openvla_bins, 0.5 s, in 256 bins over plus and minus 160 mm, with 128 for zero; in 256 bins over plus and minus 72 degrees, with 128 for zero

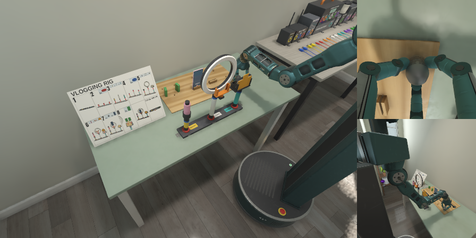R 402 -276 1296, -1 65 76, 2 76 -65, 28, tips 0 -21 151, 20 12 152, -20 11 152. Base. Camera 846, 0 -65 -76

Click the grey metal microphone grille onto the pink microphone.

79 126 78 127 119 120 56 128 128 128 128 128 128 128 128 128 128 128 128
